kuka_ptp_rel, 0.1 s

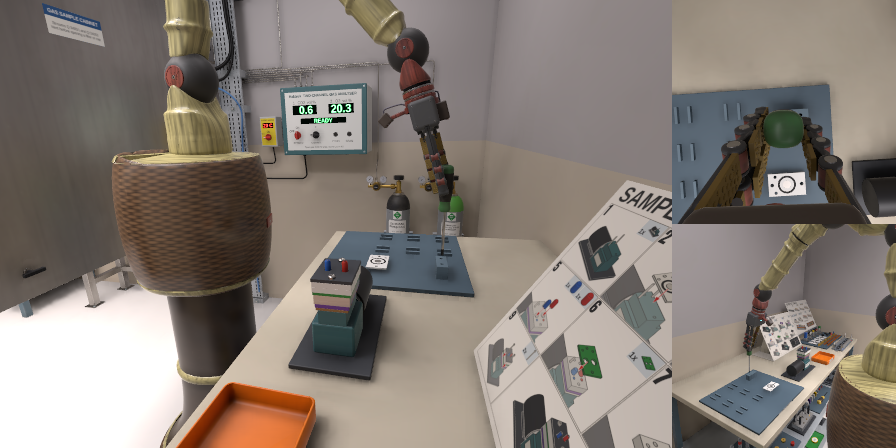R joints 18 5 55 78 2 25 -6, 629 -189 212, 28 -8 -96, -23 -97 1, 30. Torso joints 412. Camera 426 -908 336, -4 96 -28, 100 3 -3

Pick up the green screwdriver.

PTP_REL {A1 -0.02, A2 0.06, A3 0.17, A4 0.03, A5 -0.04, A6 -0.43, A7 0.03}
GRIP(0.7)
